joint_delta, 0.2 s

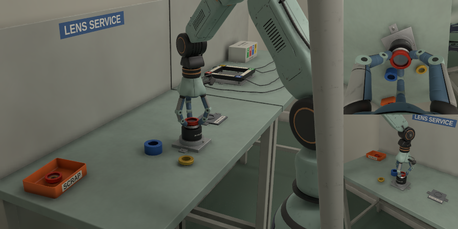R joints 28 24 102 6 46 -161, 422 -230 89, 0 0 -100, -63 78 0, 42, tips 0 -30 146, 25 14 146, -25 14 146. Torso joints 261. Base. Camera -167 901 590, 47 -81 -35, -87 -50 -2

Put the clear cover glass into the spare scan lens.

R500504501500495500485t500509497i488494496m513493496
